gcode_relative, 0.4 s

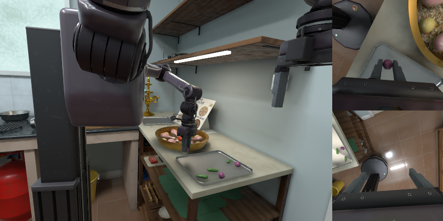R 421 -292 374, 0 0 -100, 0 -100 0, 110. L 365 212 71, 0 0 -100, 76 65 0, 26. Base. Camera 120 -542 410, 17 97 -19, 99 -16 5

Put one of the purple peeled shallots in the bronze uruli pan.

T1 G91 G1 X0.0 Y-0.3 Z-0.1
T2 G91 G1 X8.1 Y59.5 Z25.6 A0.1 B0.2 C9.8 S23.9
